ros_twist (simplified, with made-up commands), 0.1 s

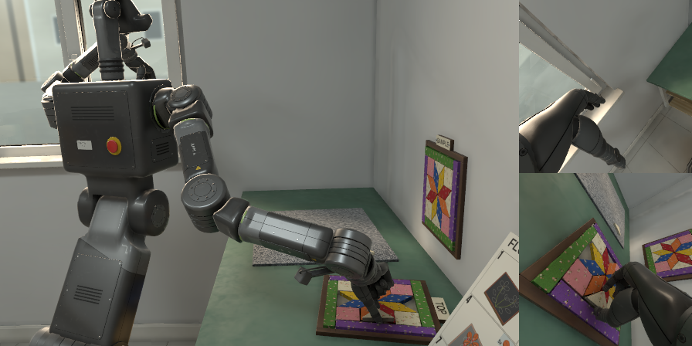R -116 -722 34, 14 -36 -92, 98 20 7, 19, tips 15 22 125, 15 69 126, 7 44 71, -10 41 63, -21 39 56. L 386 199 479, 0 0 -100, -100 0 0, 96, tips 15 12 123, 21 -106 124, 4 -106 125, -13 -107 122, -28 -104 102. Base. Camera -929 -822 527, 89 39 -23, 39 -92 -4

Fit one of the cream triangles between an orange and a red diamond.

right_twist: {linear: {x: 0.000, y: 0.001, z: -0.008}, angular: {x: 0.09, y: 0.15, z: 0.00}}
right_gripper: {position: 0.004}
right_thumb: {thumb_x: 0.000, thumb_y: 0.000, thumb_z: 0.000}
right_index: {index_x: 0.000, index_y: 0.000, index_z: 0.000}
right_middle: {middle_x: 0.000, middle_y: 0.000, middle_z: 0.000}
right_ring: {ring_x: 0.000, ring_y: 0.000, ring_z: 0.000}
right_little: {little_x: 0.000, little_y: 0.000, little_z: 0.000}
left_twist: {linear: {x: 0.000, y: 0.000, z: 0.000}, angular: {x: 0.00, y: 0.00, z: 0.00}}
left_gripper: {position: 0.096}
left_thumb: {thumb_x: 0.000, thumb_y: 0.000, thumb_z: 0.000}
left_index: {index_x: 0.000, index_y: 0.000, index_z: 0.000}
left_middle: {middle_x: 0.000, middle_y: 0.000, middle_z: 0.000}
left_ring: {ring_x: 0.000, ring_y: 0.000, ring_z: 0.000}
left_little: {little_x: 0.000, little_y: 0.000, little_z: 0.000}
cmd_vel: {linear: {x: 0.000, y: 0.000}, angular: {z: 0.00}}
